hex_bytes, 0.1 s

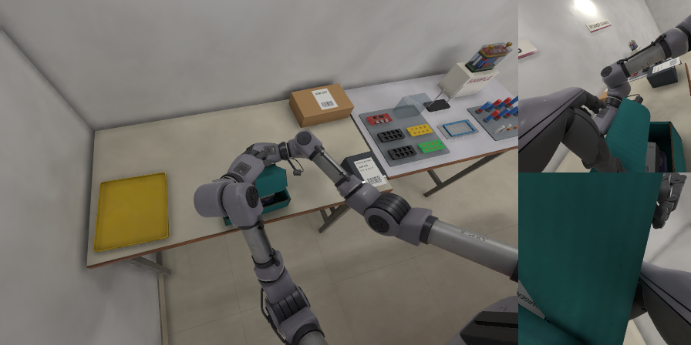R -3 756 434, -58 81 4, -80 -56 -23, 0, tips 13 44 122, 21 52 126, 5 53 125, -11 51 122, -29 52 109. L 28 629 331, 18 94 30, -47 35 -81, 96, tips 16 13 123, 26 -105 124, 5 -107 125, -16 -106 122, -39 -101 104. Base. Camera 1634, 5 88 48, 100 -5 0

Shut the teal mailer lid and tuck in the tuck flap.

800800800800800800FFF80080080080080080080080080080080080080080080080A82486F7BE7F6800000800800800800800800800800800800800800800800800800800800
